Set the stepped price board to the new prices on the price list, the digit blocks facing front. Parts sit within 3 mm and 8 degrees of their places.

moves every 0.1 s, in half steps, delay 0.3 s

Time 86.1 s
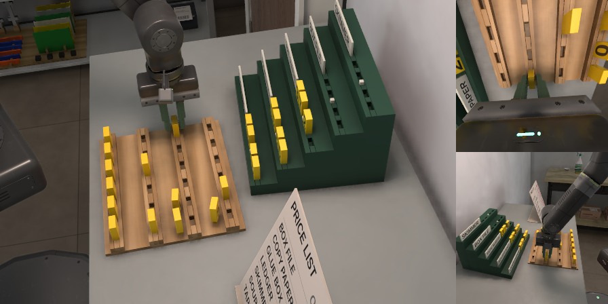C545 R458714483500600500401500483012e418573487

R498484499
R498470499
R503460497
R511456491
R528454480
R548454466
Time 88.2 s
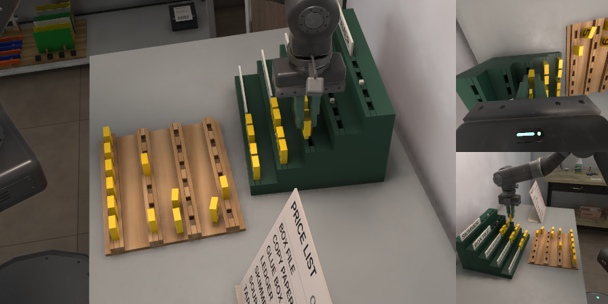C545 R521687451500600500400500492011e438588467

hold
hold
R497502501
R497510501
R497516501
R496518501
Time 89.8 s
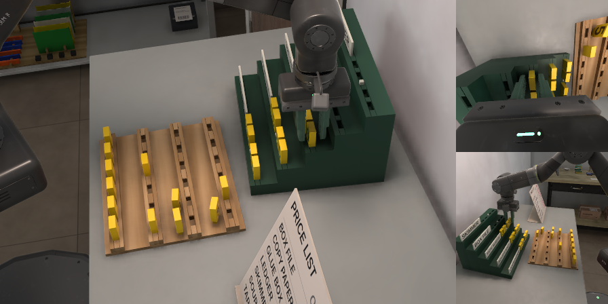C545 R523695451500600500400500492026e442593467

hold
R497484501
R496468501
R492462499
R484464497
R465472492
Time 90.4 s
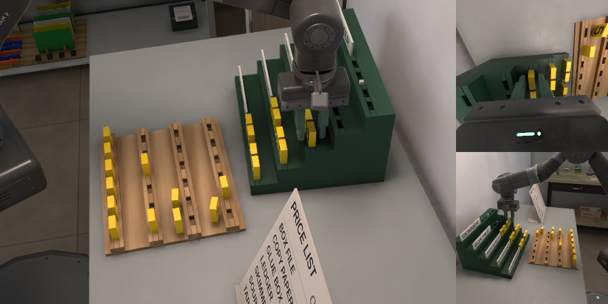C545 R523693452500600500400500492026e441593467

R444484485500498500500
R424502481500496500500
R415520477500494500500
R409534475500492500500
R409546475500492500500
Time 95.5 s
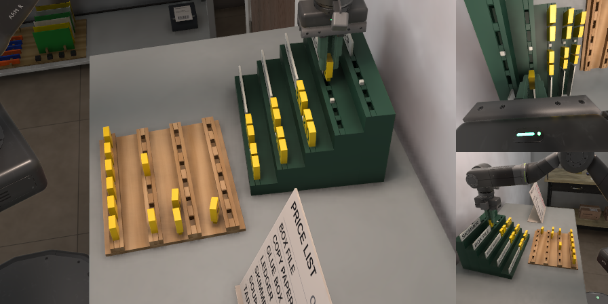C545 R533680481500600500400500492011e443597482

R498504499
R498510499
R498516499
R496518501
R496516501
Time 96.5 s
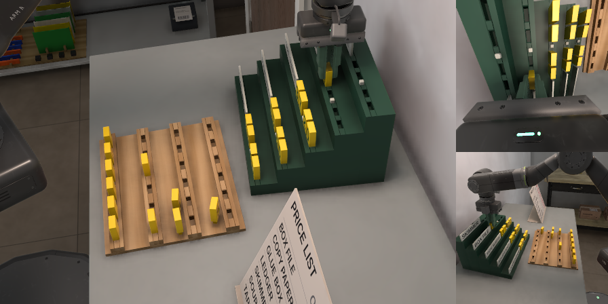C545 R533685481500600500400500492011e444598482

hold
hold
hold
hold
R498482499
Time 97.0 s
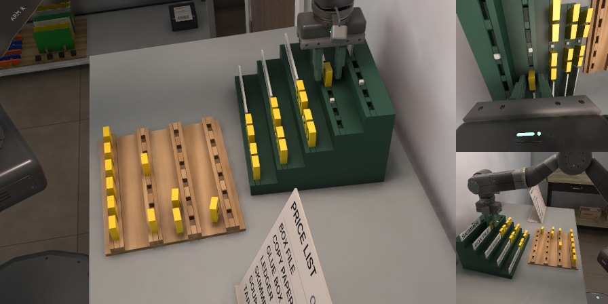C545 R533686481500600500400500492026e444599482

R496468499
R492464499
R485468501
R468474502
R448480499
R425490498
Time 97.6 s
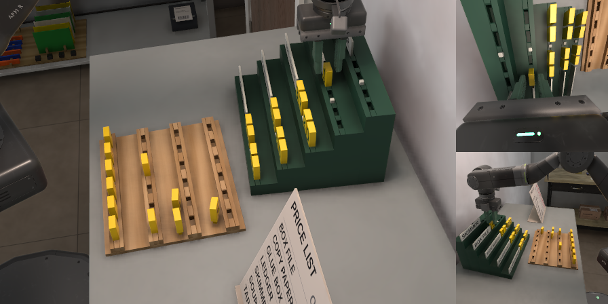C545 R533681481500600500400500492026e443597482

R408500498500498500500
R395508498
R387512497500496500500
R379518497500496500500
R375524495500496500500
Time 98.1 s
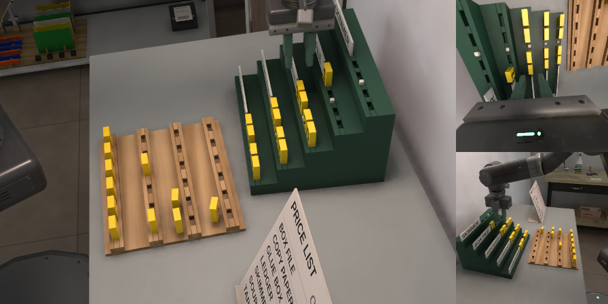C545 R517677480500600500400500492026e431582481

R373528495499496502500
R374530497499496502500
R374532497499496502500
R375534495500496500500
R377536496500496500500
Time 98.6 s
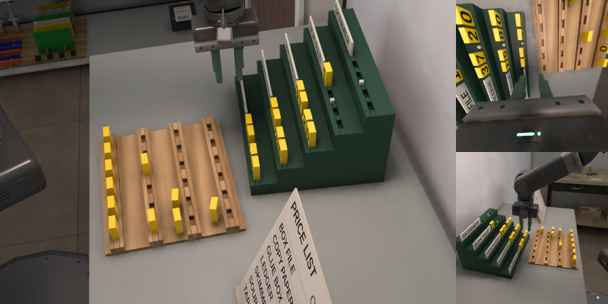C545 R484683479501600500401501488026e411567479

R379538495499496502500
R386538495499496502500
R394538495502496501500
R406538497
R421536496499498502500
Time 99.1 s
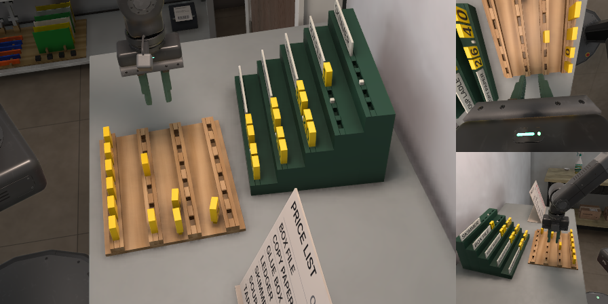C545 R450693478500600499401500484026e396559479

R441532499
R462528500
R481522500
R494516500
R498510499
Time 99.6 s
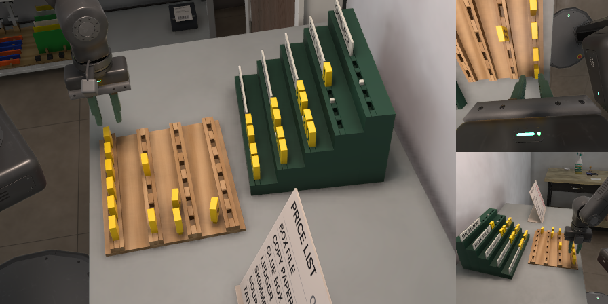C545 R427704477500600500402500482026e394559482

hold
hold
R500498500
R500500500
R500508500500502500500
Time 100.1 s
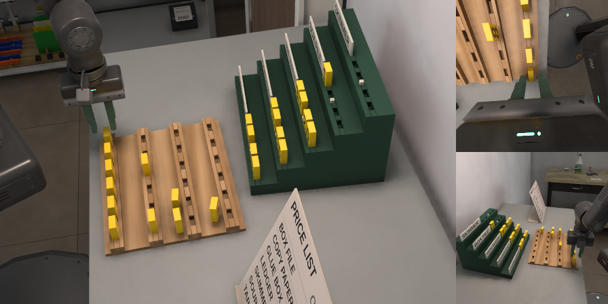C545 R424708477500600500402500482026e398561484

R500518500500504500500
R500524500
R498524499
R498518499
R498512499501500498474
R500506500
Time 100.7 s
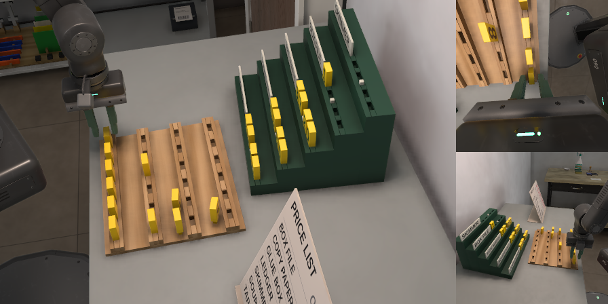C545 R425711477500600500401500483026e402563486

hold
hold
hold
hold
R497498501
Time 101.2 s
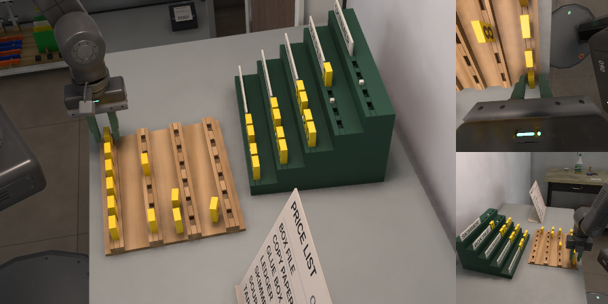C545 R425714477500600500401500483023e406565487

R497486501
R498470499
R503460499
R511458498
R530458498
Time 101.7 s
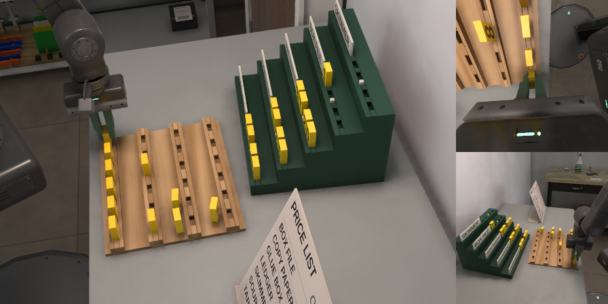C545 R425712477500600500401500483011e405565487

R552456497
R573456495
R589458492500502500500
R602460492
R611460491500504500500
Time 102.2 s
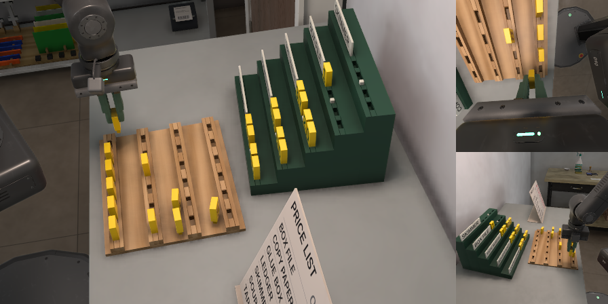C545 R434700477500600500401500483011e393559480

R617462491
R619464492498504499500
R621466493498504499500
R621468493501504498500
R621472493501504498500
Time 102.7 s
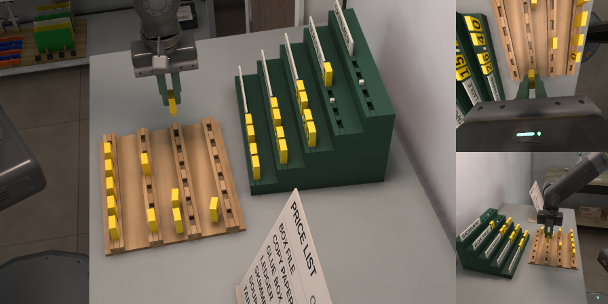C545 R464689474499600500401500486011e401561477

R623472493501504498500
R622474495501504498500
R618476496499504497500
R611480498
R604482499501502498500
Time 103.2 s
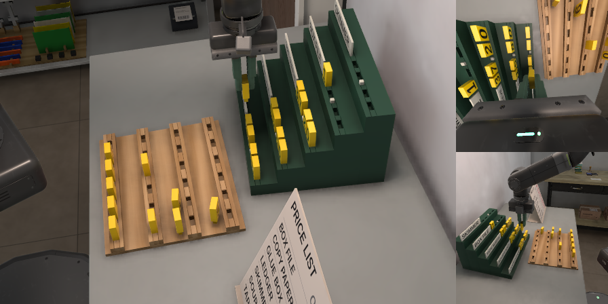C545 R498681472499600500400499490011e418571477

R590488501
R575494504
R553500505
R532504505
R513510505
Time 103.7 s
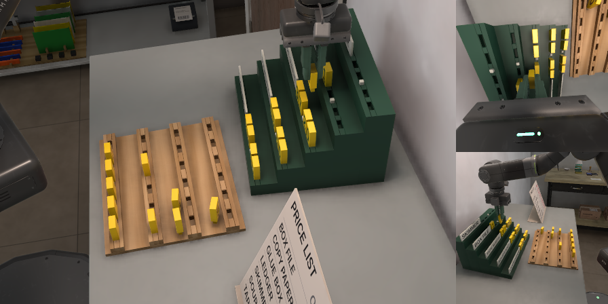C545 R527677472499600500400499492011e437588477

R503514503
R497508501
R496502501
hold
hold
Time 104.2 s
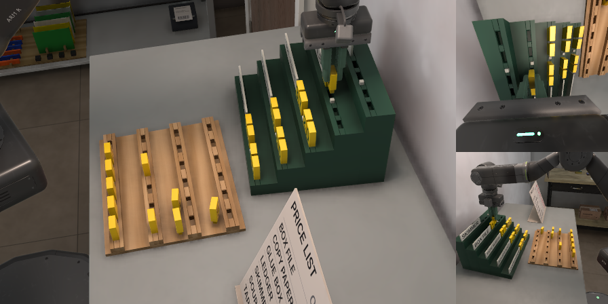C545 R534680473500600500400500492011e444597478

R498504499
R498510499
R498516499
R496518501
R496518501
R498514499500500500515
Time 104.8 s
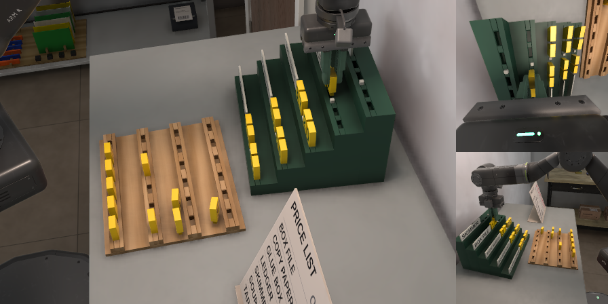C545 R534682473500600500400500492011e444597478

hold
R498506499
hold
hold
hold
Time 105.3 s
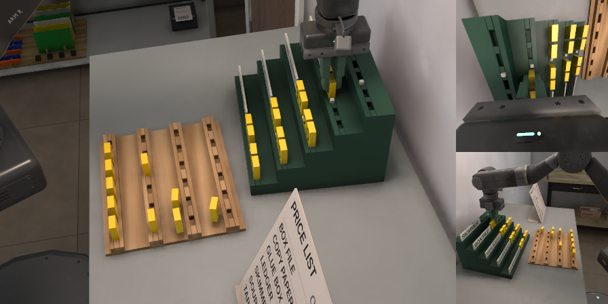C545 R534685473500600500400500492011e445598478

hold
hold
hold
R497482501
R496468501
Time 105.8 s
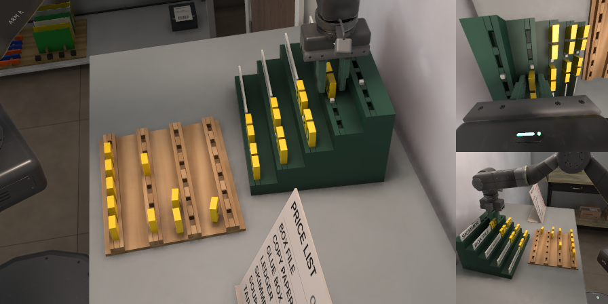C545 R534686473500600500400500492026e445599478

R492464499
R485468495
R469472485
R451480477
R431492466
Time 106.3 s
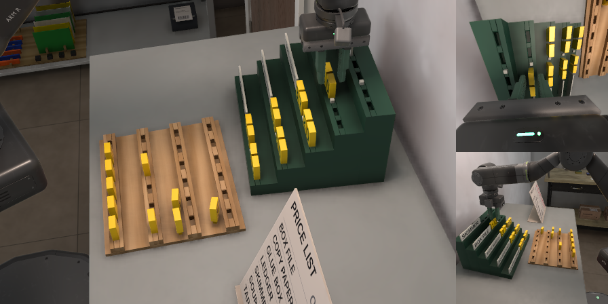C545 R533680472500600500400500492026e444597478

R417504459500502500500
R405516451
R397524448499502502500
R392532444
R392538444498502499500
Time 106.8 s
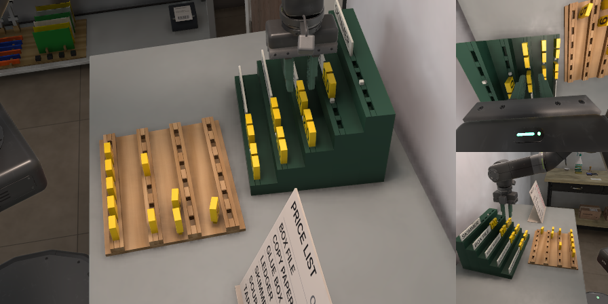C545 R516678464501600500400501493026e433583474

R392542444498504499500
R393546447
R399548449499502502500
R404548453
R413548458500502500500
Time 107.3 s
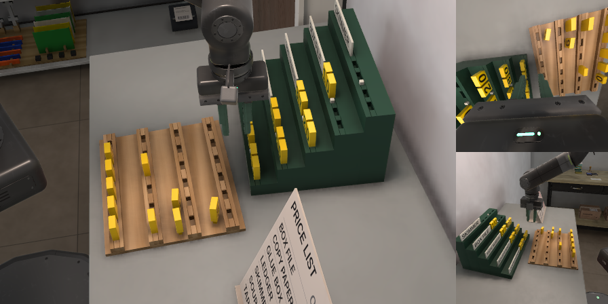C545 R487689448501600500400501495026e419571466

R426546462500502500500
R446540473
R463534483
R481526494
R492516497
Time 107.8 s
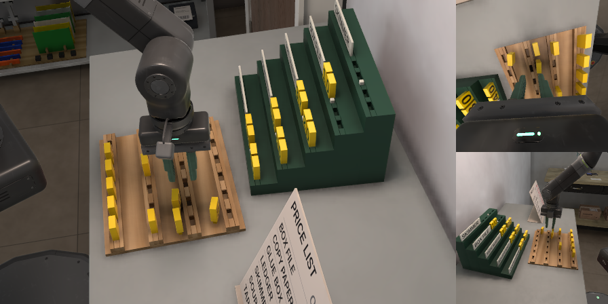C545 R464702436500600500400500497026e415569460

R498508499
hold
R499498502
hold
hold
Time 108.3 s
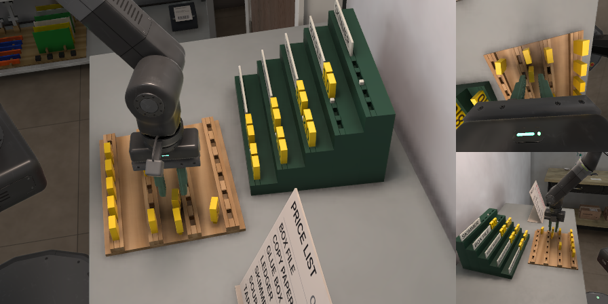C545 R461708434500600500400500497026e417571457

R497508501500502500500
R497518501500504500500
R497524501
R497524501
R498518499
R497512501500500500474
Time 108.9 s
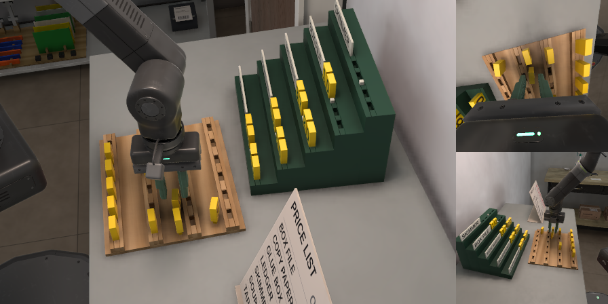C545 R461710434500600500400500498026e419572457

hold
hold
hold
hold
hold
